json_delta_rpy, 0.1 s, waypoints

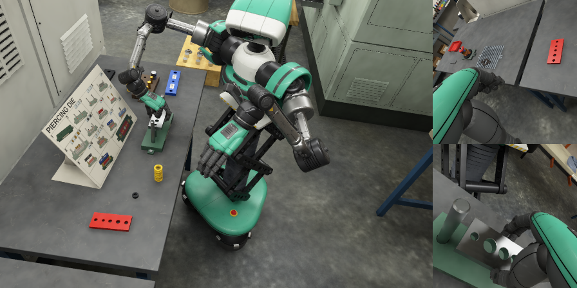R 410 -150 957, -1 0 -100, -70 71 0, 49, tips 14 19 124, 24 83 125, 7 83 125, -10 43 56, -22 41 51. L 500 338 1189, 0 0 -100, -100 0 0, 96, tips 15 12 123, 21 -106 124, 4 -106 125, -13 -107 122, -28 -104 102. Base. Camera 930 758 1849, -50 -50 -70, -78 62 11

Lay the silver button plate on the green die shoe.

{"right": {"position": {"x": -0.6, "y": -2.2, "z": -3.8}, "rotation": {"roll": 0.4, "pitch": 0.2, "yaw": 0.1}, "grip": 0.37, "thumb": {"thumb_x": 4.3, "thumb_y": 44.0, "thumb_z": -17.0}, "index": {"index_x": -2.0, "index_y": -24.2, "index_z": -4.1}, "middle": {"middle_x": -0.5, "middle_y": -23.6, "middle_z": -6.3}, "ring": {"ring_x": -0.1, "ring_y": 0.3, "ring_z": -0.2}, "little": {"little_x": 0.4, "little_y": 0.0, "little_z": 0.0}}, "left": {"position": {"x": -1.3, "y": 0.7, "z": 0.2}, "rotation": {"roll": 0.2, "pitch": -0.1, "yaw": 0.0}}, "base": {"forward": -0.2, "left": 0.1, "turn_left": 0.0}}
